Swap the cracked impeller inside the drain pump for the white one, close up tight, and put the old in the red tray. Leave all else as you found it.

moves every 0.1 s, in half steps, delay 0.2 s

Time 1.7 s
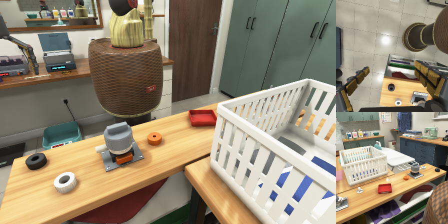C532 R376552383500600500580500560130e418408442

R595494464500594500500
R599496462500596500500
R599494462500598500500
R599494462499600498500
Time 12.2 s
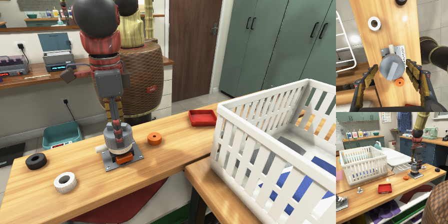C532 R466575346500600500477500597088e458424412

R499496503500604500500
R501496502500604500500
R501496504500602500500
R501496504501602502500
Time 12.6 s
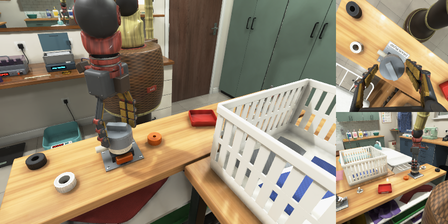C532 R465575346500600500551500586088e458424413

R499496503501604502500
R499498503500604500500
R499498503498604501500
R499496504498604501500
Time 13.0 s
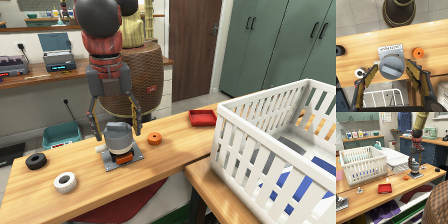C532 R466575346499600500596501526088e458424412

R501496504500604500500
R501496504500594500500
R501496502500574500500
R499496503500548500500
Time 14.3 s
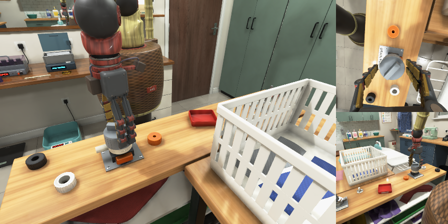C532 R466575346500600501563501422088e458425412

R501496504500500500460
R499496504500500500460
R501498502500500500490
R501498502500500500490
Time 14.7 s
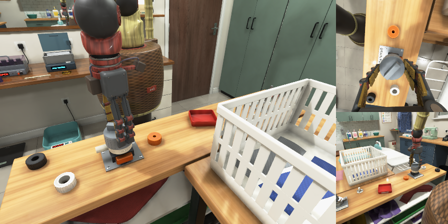C532 R466575346500600501563501422074e458425412

R499498503498496501490
R499498503500476500500
R501498502500452500500
R501496502499426498500
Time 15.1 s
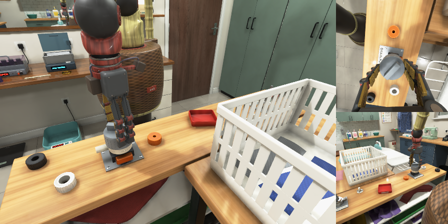C532 R466575346499600501565501424073e458425412

R501496502499406498500
R501496502499396498500
R501496502499396498500
R501498502499396498500
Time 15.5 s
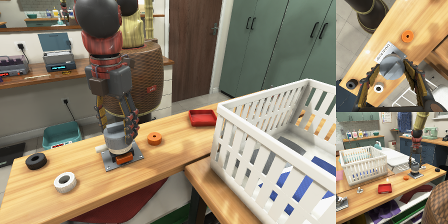C532 R466575346499600500596501472073e458425412

R501498502501396497500
R501498502501396497500
R501498502501396497500
R501498502501396497500
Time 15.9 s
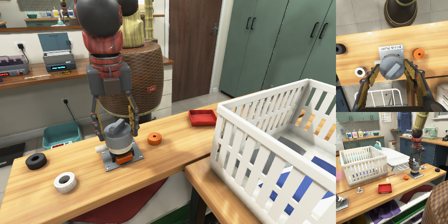C532 R466574346499600499592501538073e458424413

R501498502501398497500
R501498502501398497500
R501498502504396499500
R501498502504396499500
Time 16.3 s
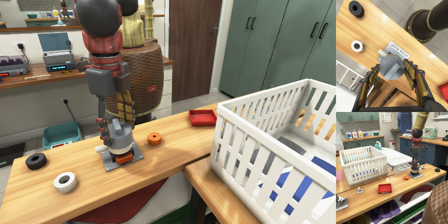C532 R466574346499600498540502592073e458424413

R501498502504396499500
R501498502504396499500
R501498504503396501500
R499498504503396501500
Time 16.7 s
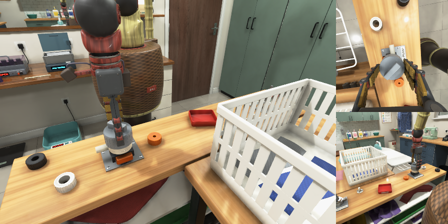C532 R466574346500600498456502590073e458424413

R499498504503400501500
R499498503503416501500
R499496503501436502500
R499492504501464502500
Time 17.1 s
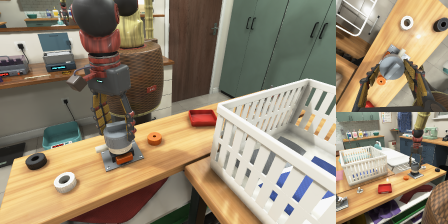C532 R466574346501600499407501537073e457424413

R499488504
R499488504
hold
hold
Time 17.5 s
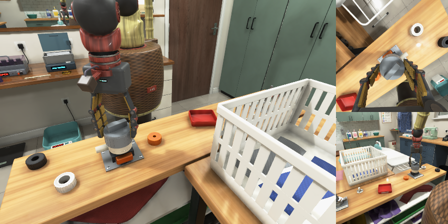C532 R466573346500600500401500515073e458424413

R501496502
R501492502
R501468502
R497444503
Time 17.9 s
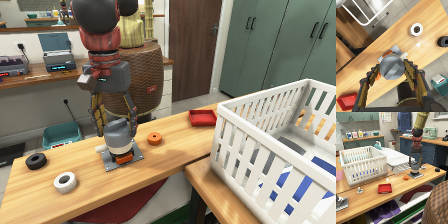C532 R466573346500600500401500515073e458423414

R488430502500506500500
R473432501500514500500
R446456498500526500500
R423486498502536499500
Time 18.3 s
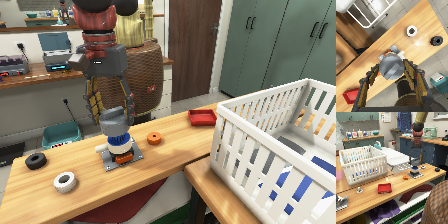C532 R464562346500600500402501518073e457418418

R406510498502544499500
R401522497501548502500
R406542498499546503500
R417560500499542503500
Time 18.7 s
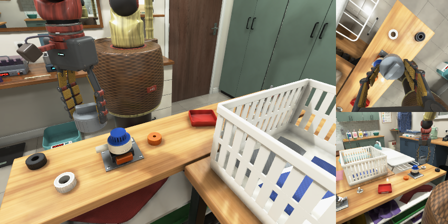C532 R447560345502600501411501545073e449417420

R439576503499532503500
R462580501499520503500
R484578502
R495570504
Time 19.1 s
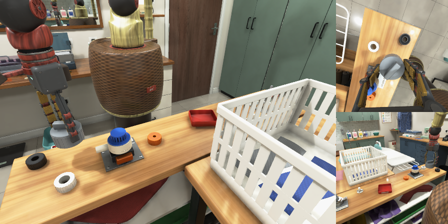C532 R431574345501600501426501567073e440424413

R501550504
R501530504498500501500
R501510504
hold
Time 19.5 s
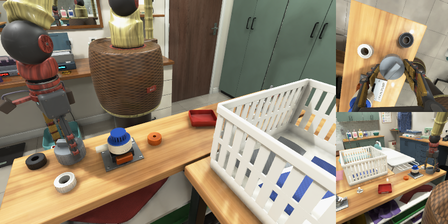C532 R430587344500600501427500569073e438434406

hold
hold
R501498502500500500513
hold
hold
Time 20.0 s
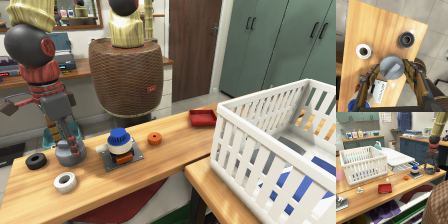C532 R430589345500600500427500569073e438435405

hold
R499496503
hold
R499494503
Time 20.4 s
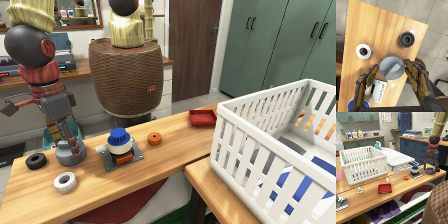C532 R430589345500600500427500569086e438435405

R501484502
R501468502
R501440502
R501418504
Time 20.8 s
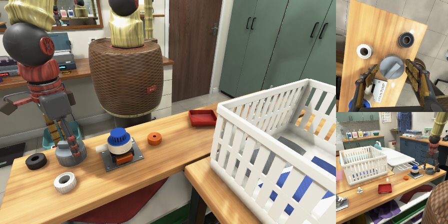C532 R430588344500600500427500569086e438434405

R511406502500504500500
R527412505500508500500
R555434506500514500500
R578456504500520500500
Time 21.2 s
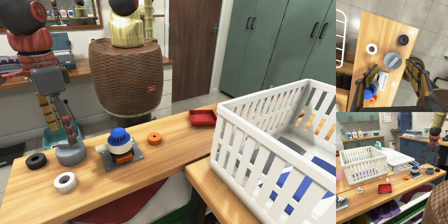C532 R431571345500600499429501570086e440425413

R594480507502524499500
R598492507502526499500
R594498509500524500500
R586500508499522498500
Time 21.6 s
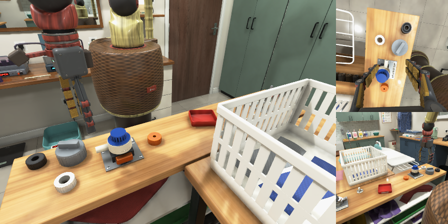C532 R448564345500600500440500580086e448419418

R562516507499518498500
R538536505499512498500
R517548505
R505546502
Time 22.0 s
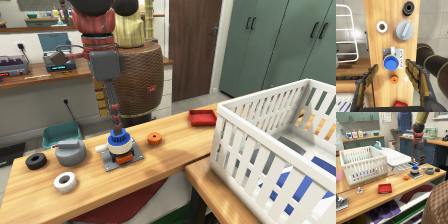C532 R464566347499600500453500588086e456419418

R499526503
hold
Re502500487
hold
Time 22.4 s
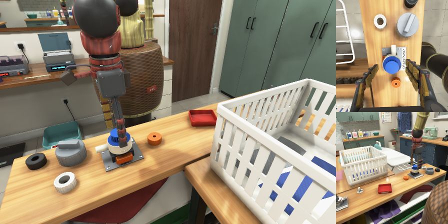C532 R465575346500600500454500589086e458424413

hold
R500498500500500500460
R501498502500500500460
R501496504500500500460
